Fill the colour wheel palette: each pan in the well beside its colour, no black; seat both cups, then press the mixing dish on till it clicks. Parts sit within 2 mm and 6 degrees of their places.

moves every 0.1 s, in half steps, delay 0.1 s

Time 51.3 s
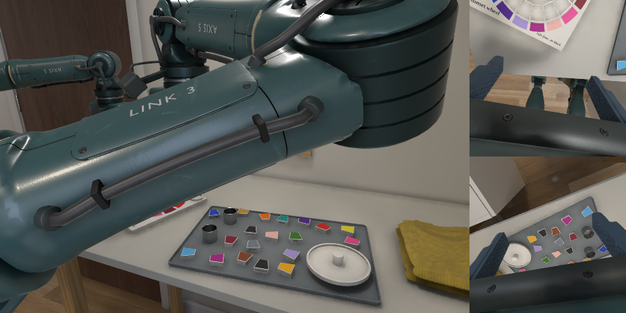C518 R481541364500600500415500552110e520500301 L422557438500600500586500448110e349510427

hold
B501500504
B504502514
B508503528
B512505541
B515506552
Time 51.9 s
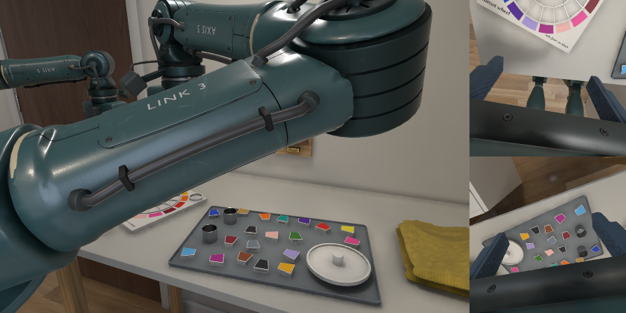C518 R478541371500600500412500547110e520500308 L415557442500600500588500453110e345510427

B518508561
B520508569
B521509573
B521509574
B520509572
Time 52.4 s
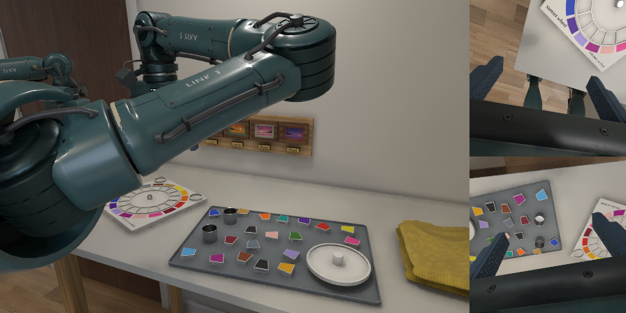C518 R461541403500600500403500524110e518500349 L383557455500600500597500477110e319510423

B519509569
B518508562
B515506553
B512505542
B508503529
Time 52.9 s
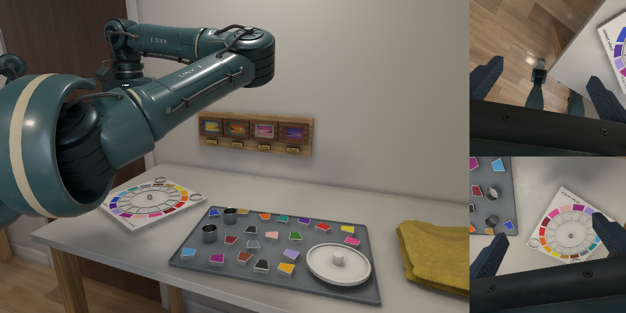C518 R438541427500600500400500500110e506500390 L350557459500600500600500500110e294510413

B504501515
hold
hold
hold
hold
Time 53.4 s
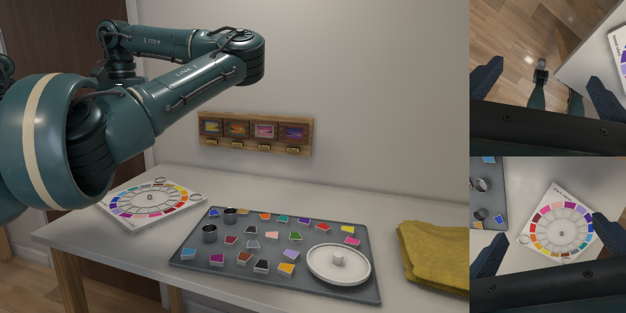C518 R435541430500600500400500496110e502500399 L345557459500600500600500504110e290510409

R510510500500500500460
R524522495500500500460
R544542491500502500460
R562560485500502500460
R573574476500502500460
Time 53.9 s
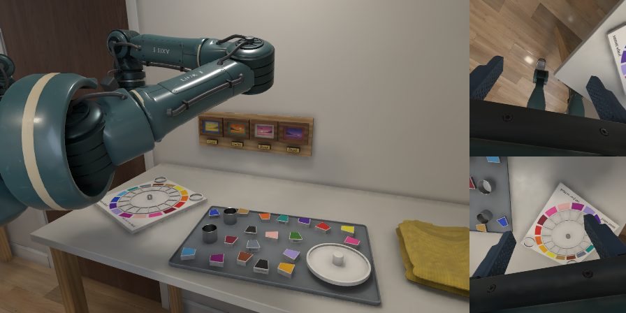C518 R441548429500600500400500497086e506503395 L345557459500600500600500504110e290510410

R579580470500502500460
R577580464500502500468
R577580456
R575580450500502500500
R573580442
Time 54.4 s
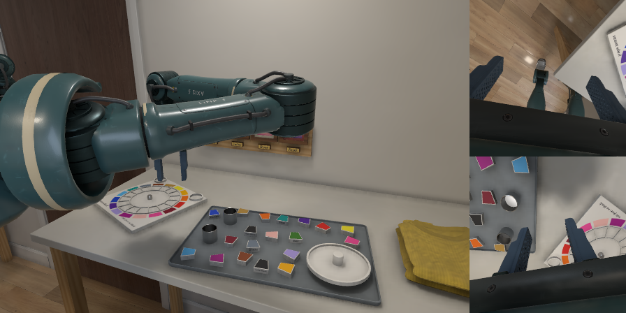C518 R463570419500600500400500499041e520518374 L345557459500600500600500504110e290510410

R570578436500502500500
R568576432500502500500
R564574430500502500500e495530376
R556566433500502500500
R539546449500502500500
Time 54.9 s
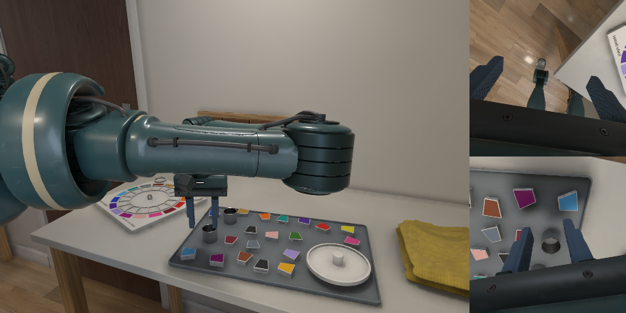C518 R482591401500600500400500501040e524529342 L345557459500600500600500504110e290510410

R523528467
R512514486
hold
hold
hold
R504522500500502500500
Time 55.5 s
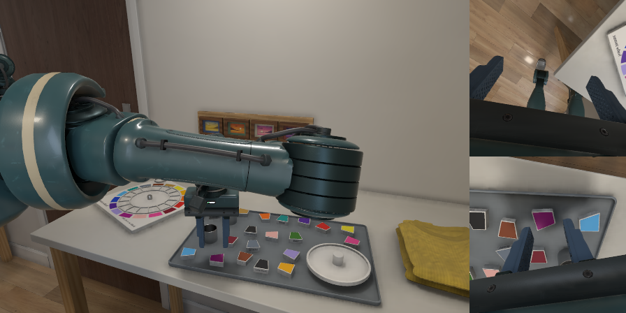C518 R487597395500600500400500502040e521530329 L345557459500600500600500504110e290510410

R508544500500502502500
R506544498
R502530500
R500518500
R500510500
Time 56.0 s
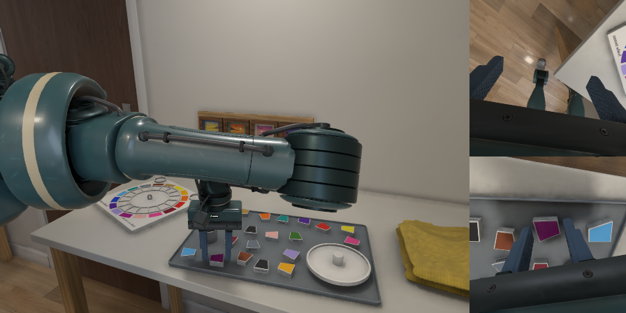C518 R488605395499600500400499503040e522529331 L345557459500600500600500504110e290510410

R500506500
hold
hold
R500498500500500500488
Re498508498
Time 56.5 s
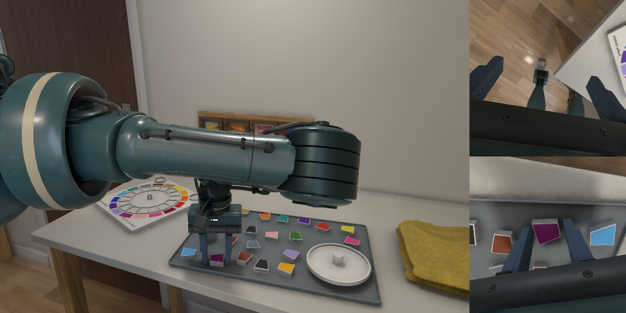C518 R488607395499600500400499503040e522529332 L345557459500600500600500504110e290510410

R500500500
hold
hold
R500500500500500500497
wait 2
R500478500
R500456502500502500500
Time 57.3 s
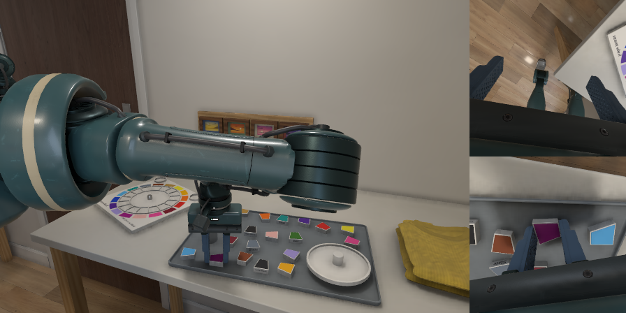C518 R488607395499600500400499503030e522529331 L345557459500600500600500504110e290510410

R492452508500508500500
R478460519500518500500
R457470539500536500500
R435478558498554500500
R420488572498568500500
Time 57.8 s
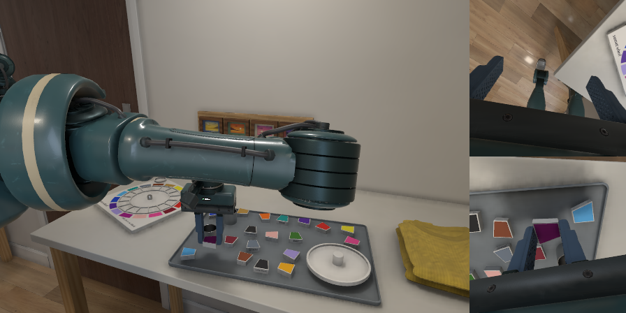C518 R483596400499600501402499518030e523529336 L345557459500600500600500504110e290510410

R410496580498578500500
R406500580498582500500e472472663
R408500582500582500500e454472653
R408500584500582500500e439474641
R408502582500580500500
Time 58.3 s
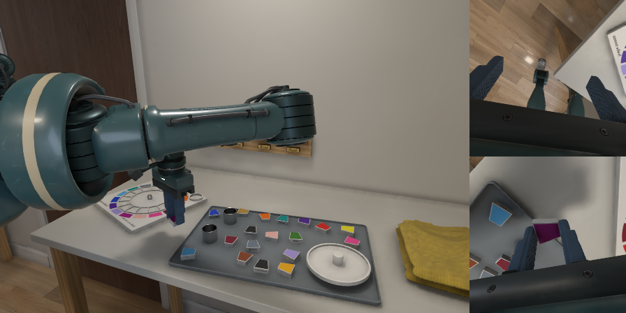C518 R458594421500600500437500577030e519522379 L345557459500600500600500504110e290510410

R408502584500580500500
R408502584500580500500
R410502582502578500500
R416506576502574500500
R433510560502558500500e427504554
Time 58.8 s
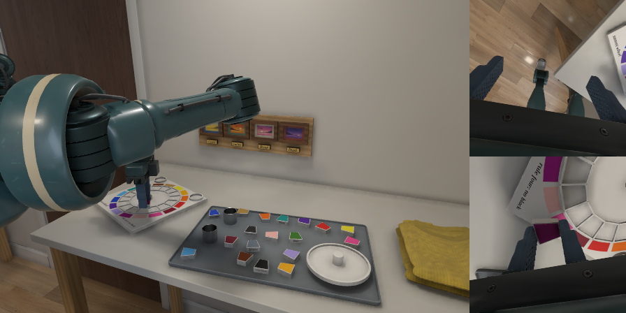C518 R433595443500600499506501600030e497521409 L345557459500600500600500504110e290510410

R455514543500540500500
R479518525502522500500
R494520508502508502500
R500512502
hold
